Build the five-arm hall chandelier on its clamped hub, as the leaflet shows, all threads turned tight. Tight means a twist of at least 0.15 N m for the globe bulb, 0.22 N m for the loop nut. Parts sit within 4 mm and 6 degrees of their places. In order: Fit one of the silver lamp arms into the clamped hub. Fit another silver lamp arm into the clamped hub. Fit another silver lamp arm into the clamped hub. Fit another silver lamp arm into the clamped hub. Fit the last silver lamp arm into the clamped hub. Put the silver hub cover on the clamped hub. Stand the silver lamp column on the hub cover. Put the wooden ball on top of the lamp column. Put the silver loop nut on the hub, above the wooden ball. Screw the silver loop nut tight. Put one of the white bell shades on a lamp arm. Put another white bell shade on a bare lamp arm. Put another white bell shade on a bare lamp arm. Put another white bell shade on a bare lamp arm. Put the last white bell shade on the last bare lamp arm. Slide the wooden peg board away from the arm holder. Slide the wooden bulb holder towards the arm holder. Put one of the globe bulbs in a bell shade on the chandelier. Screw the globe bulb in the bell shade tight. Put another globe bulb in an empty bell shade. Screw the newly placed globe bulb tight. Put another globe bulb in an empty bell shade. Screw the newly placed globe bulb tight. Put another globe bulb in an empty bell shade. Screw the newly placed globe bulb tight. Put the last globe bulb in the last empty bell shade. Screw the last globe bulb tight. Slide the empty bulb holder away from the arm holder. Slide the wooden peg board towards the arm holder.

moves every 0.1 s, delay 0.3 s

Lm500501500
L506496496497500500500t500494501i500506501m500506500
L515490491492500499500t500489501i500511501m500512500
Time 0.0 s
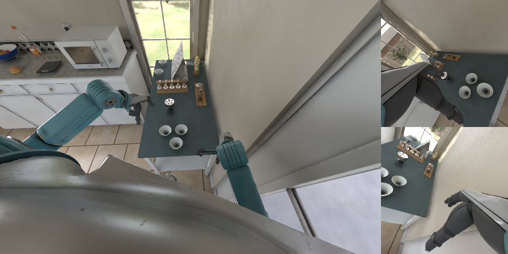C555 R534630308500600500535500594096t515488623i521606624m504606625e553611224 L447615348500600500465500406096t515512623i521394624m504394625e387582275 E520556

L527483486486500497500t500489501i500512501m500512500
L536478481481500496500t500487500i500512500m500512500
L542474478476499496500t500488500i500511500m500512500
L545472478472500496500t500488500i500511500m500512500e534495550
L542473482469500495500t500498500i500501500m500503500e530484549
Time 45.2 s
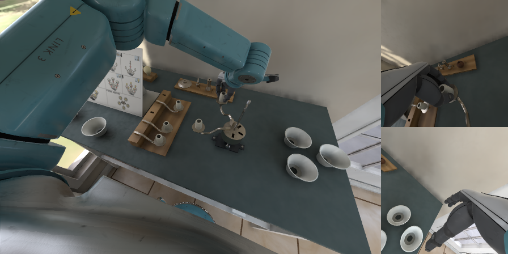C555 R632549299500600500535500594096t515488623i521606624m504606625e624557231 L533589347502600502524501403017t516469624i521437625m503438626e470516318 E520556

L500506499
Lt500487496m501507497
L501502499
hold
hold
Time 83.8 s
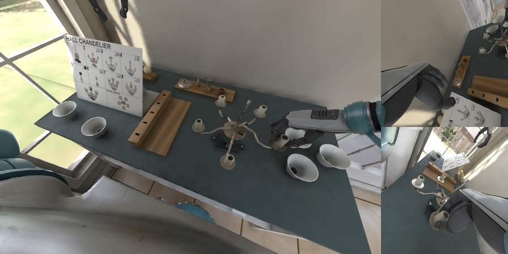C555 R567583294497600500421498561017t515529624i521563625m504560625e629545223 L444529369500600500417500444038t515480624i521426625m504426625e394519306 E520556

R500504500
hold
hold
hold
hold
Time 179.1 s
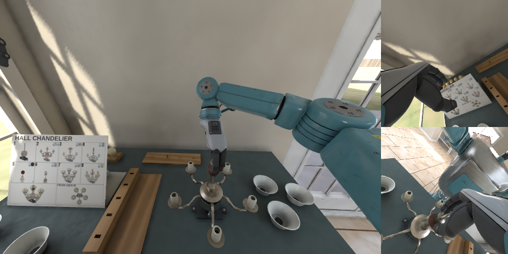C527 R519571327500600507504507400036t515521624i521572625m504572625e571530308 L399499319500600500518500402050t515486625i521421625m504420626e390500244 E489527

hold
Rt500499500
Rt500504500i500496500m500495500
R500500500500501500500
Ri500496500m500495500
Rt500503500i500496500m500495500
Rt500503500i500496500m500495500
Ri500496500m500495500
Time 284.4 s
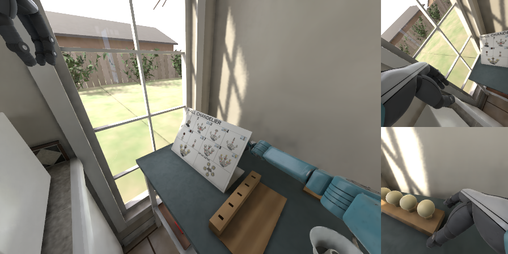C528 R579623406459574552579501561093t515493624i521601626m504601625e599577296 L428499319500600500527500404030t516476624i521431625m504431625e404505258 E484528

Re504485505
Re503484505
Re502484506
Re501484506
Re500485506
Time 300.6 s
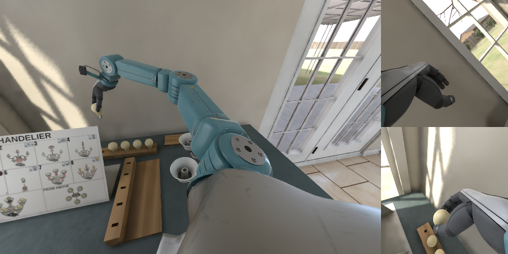C533 R397555382469590470436503576037t515519624i522571625m504572625e495530356 L368457138444582514580557481030t516476624i521431625m504431625e444496131 E423533

hold
hold
hold
hold
B495498500
B487494500
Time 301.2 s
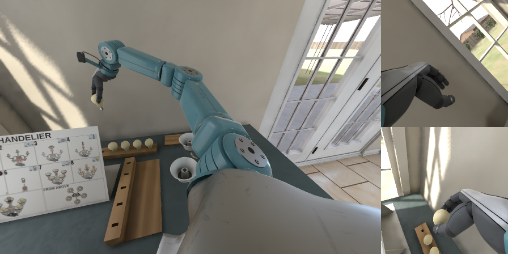C533 R400549382470591472435502576037t515519624i522571625m504572625e497528356 L368457138444582514580557481030t516476624i521431625m504431625e444495131 E423533

R502499501 B478490500
R503499501500500501500 B470486499
B462482499
B455479500
B449477500
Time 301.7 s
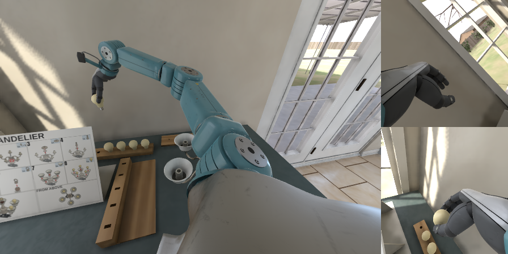C533 R400549382470591472435502576037t515519624i522571625m504572625e495528356 L368457138444582514580557481030t516476624i521431625m504431625e442495130 E423533

B445475499
Rt502517497i498488498m501494499 B442473499
B440472499
B439472499
B440472500
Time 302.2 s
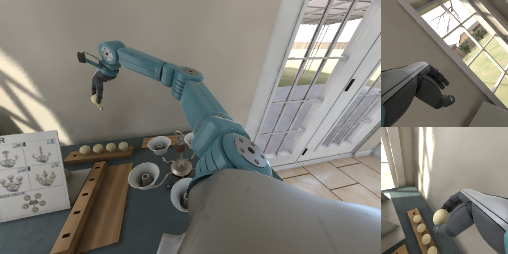C533 R400549382470591472435502576037t515519624i521571625m504572625e497528357 L368457138444582514580557481030t516476624i521431625m504431625e444495131 E423533

B442473500
B445475499
B450477499
B456480500
B462483500
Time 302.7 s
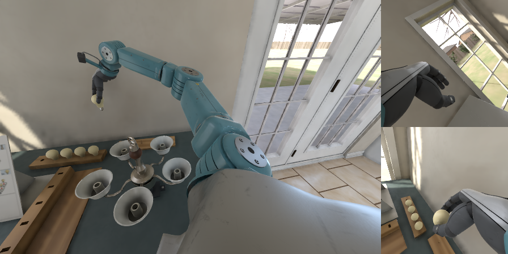C533 R400549382469591472435502576037t515519624i520571626m504571625e494528356 L368457138444582514580557481030t516476624i521431625m504431625e441495130 E423533

B469486499
R499500500 B478490499
B487494500
hold
hold
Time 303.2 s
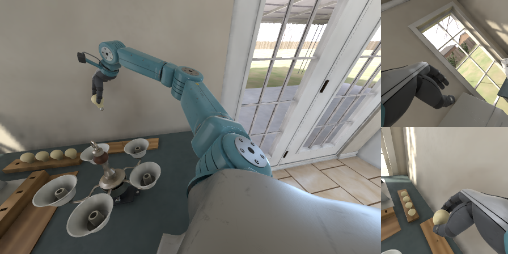C533 R400549382469591472435502576037t515519624i520571626m504571625e497528356 L368457138444582514580558481030t516476624i521431625m504431625e444495131 E423533

hold
hold
hold
hold
hold
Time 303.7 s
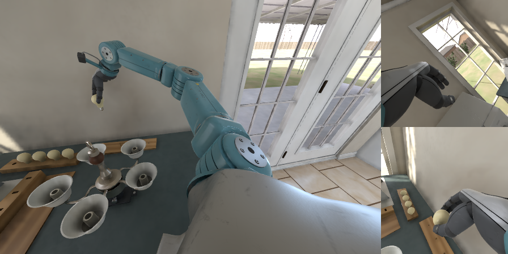C533 R400549382470591472435502576037t515519624i520571626m504571625e497528356 L368457138444582514580557481030t516476624i521431625m504431625e444495131 E423533

E503500
E518500
E546500
E580499
E610498
E632498
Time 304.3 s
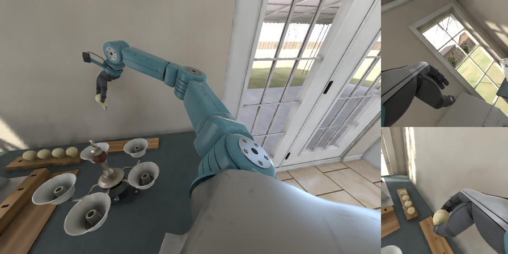C533 R418549392467591476444502583037t515519624i520571626m504571625e512528356 L359457153446582520577557472030t516476624i521431625m504431625e434495138 E430533

E642498
E639498
E624498
E598498
E563499
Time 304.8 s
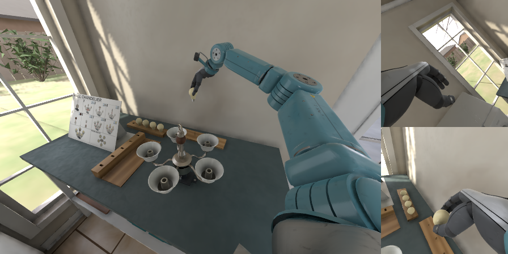C532 R532549408459591500505502600037t515519624i520571626m504571625e586528323 L343457252469582548545557432030t516476624i521431625m504431625e393496195 E467533

hold
hold
hold
hold
hold
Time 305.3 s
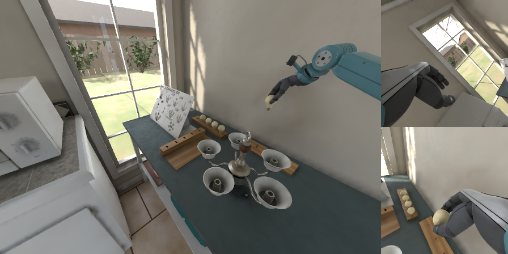C532 R593550386461591515539502592037t515519624i520571626m504571625e614528287 L361457305487582556519557420030t516476624i521431625m504431625e388496234 E487532

hold
R495491498500497498500
R489484497500493495500
R479487494500485489500
R471496491499477484500
R466501489499472481500
R464503488499471481500
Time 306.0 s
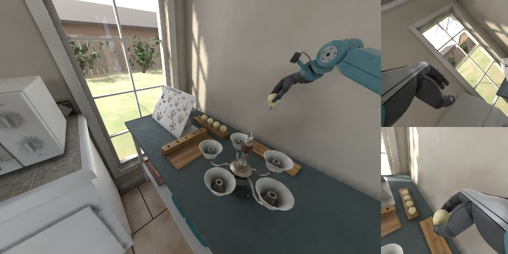C532 R589545384467594511529499596037t515519624i520571626m504571625e612526288 L361457305487582556518557420030t516476624i521431625m504431625e388496234 E487532

R464503488499472480500
R464504487499472480500e488491507
R467504486499472481500e488492508
R470503486499471482500e489493506
R472504486499471482500e488493507
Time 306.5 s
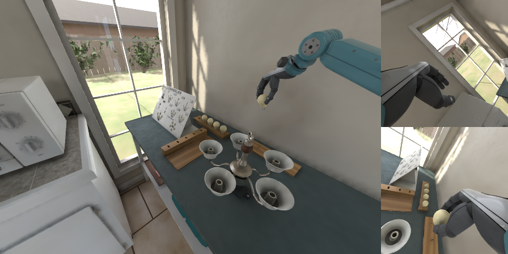C532 R574547378497600501482499598037t515519624i520571626m504571625e607523292 L361457305487582556518557420030t516476624i521431625m504431625e388496234 E487532

R473504486499471481500
R474504485499471481500
R475504484499471482500
R476505484499471482500
R477505484499471482500
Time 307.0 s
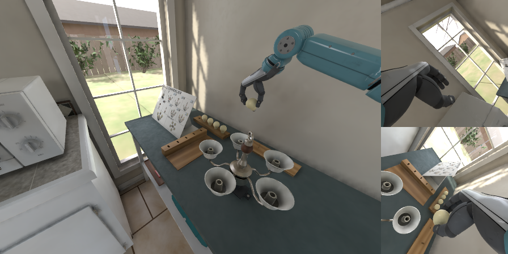C532 R560548371530595507437515576037t515519624i520571626m504571625e601520296 L361457305487582556518557420030t516476624i521431625m504431625e389496234 E487532

R478505484499471483500t501518496i500489497e489493504
R480505484498471483500
R481504485498470483500
R482505485498470483500
R482505484498471483500
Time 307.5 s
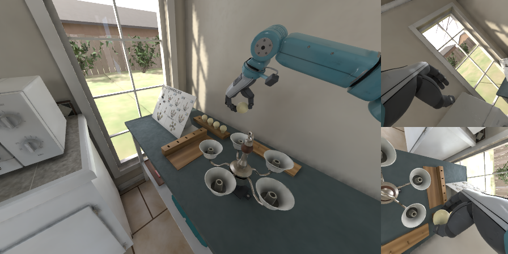C532 R548550363551582528415541535037t515519624i521571626m504571625e595517298 L361457305487582556518557420030t516476624i521431625m504431625e389496234 E487532

R483505483498471482500
R484505484497471482500e488494503
R485506484497471483500e488492502
R486506484496471483500
R486507483495470483500
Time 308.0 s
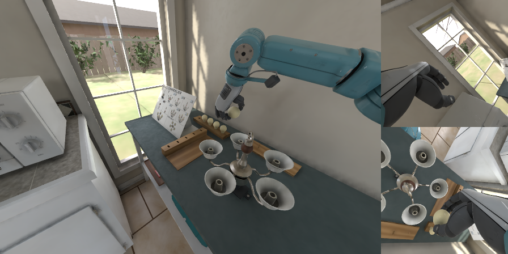C532 R539552356552566554427568488037t515519624i521571625m505572625e589515301 L361457305487582556518557420030t516476624i521431625m504431625e389496234 E487532

R487507483495471483500
R488507483495471483500
R489507483495471483500
R490507483494471483500e489494501
R491508483493471482500e488494501
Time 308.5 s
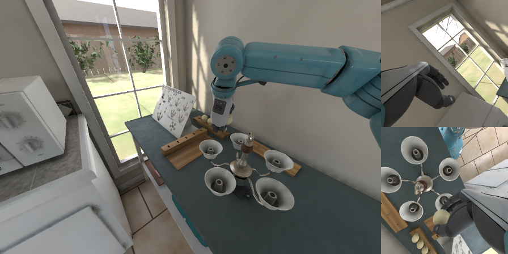C532 R531556348536556574468582453037t515519624i521571625m505572625e583514302 L361457305487582556518557420030t516476624i521431625m504431625e389496234 E487532

R491508482492472482500
R492509482491472482500
R493508482491472482500e487493500
R495509481491473482500e488488497
R496508481491473483500e488484494
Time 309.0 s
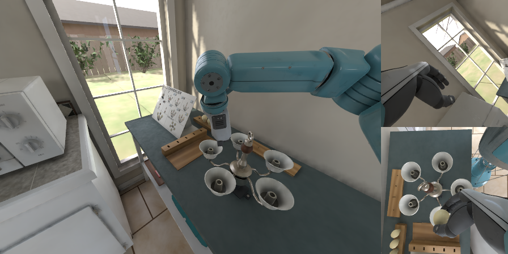C532 R524560338510559580530575441037t515519624i521571625m505572625e577512303 L361458305488582556518557420030t516476624i521431625m504431625e388496234 E487532

R498509481490473482500e488485494
R499509481489473481500e486484493
R501509481488474481500e486486493
R502509481487475481500e484487493
R503509481487476480500e484487493
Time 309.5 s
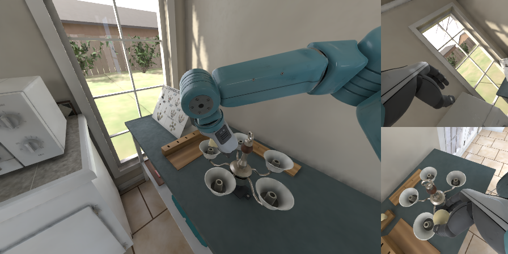C532 R522565328495571571573550455037t515519624i521571625m505572625e570505301 L361458305487582556518557420030t516476624i521431625m504431625e388496234 E487532

R503509480487476480500e485491496
R503511482487477482500
R503514485489480485500
R502518491494488491500
R500520496498496496500
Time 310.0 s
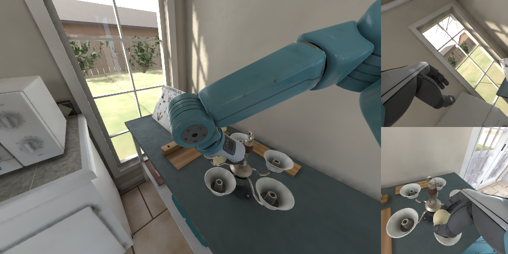C532 R523571316496588547599509492037t515519624i521571625m505572625e563500299 L361457305487582556518557420030t516476624i521431625m504431625e388496234 E487532

R500514499
hold
hold
hold
hold
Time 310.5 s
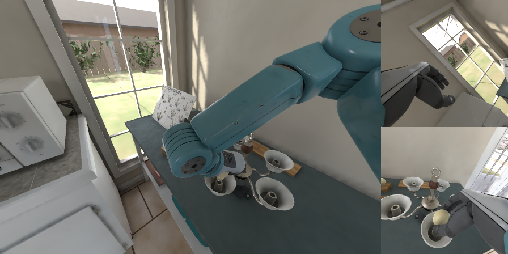C532 R524579314500591542600499502037t515519624i521571625m505572625e559504301 L361458305488582556518557420030t516476624i521431625m504431625e388496234 E487532

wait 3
R500503501
R500506502499500500500
R500506502
R500505501
R500505500
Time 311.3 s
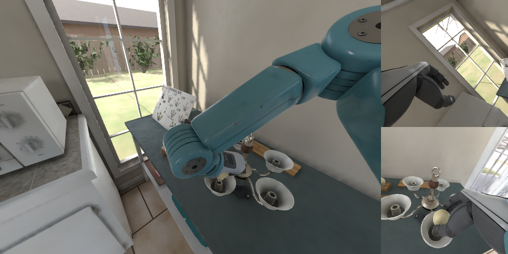C532 R524579314499591542600500502037t515519624i521571625m505572625e559504302 L361458305487582556518557420030t516476624i521431625m504431625e388496234 E487532

R500505499
R500505499
R500505500
hold
hold
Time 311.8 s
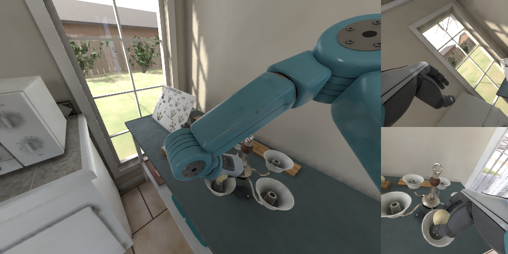C532 R524582314499591541600500502037t515519624i521571625m505572625e558506303 L361458305487582556518557420030t516476624i521431625m504431625e388496234 E487532

hold
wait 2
R500502501500523500500t502520496i500488497m500494498e488503501
R498502501500546500500
R497502501500557500500t502521496m500494498e484515507
R497502502500558500500i499488497
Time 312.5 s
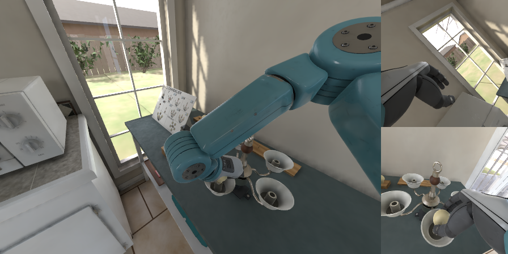C532 R524583314508591541598500480037t515519624i521570625m504571625e556506303 L361457305487582556518557420030t516476624i521431625m504431625e388496234 E487532

R498502502500558500500e498515507
R498502503500558500500
R498502504500558501500
R499502504500558501500
R500502504500558500500e540524508
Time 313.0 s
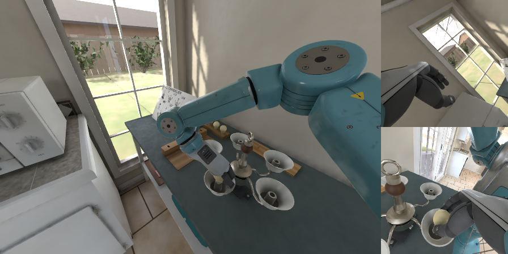C532 R524583314537591518543501409036t514519624i521570625m504571625e553514307 L361457305488582556518557420030t516476624i521431625m504431625e389496234 E487532

R501502504499558500500e551529506
R502502504499558501500e560530500
R502502504500558501500e564524491
R503502503500558500500e566519482
R504502503500558500500
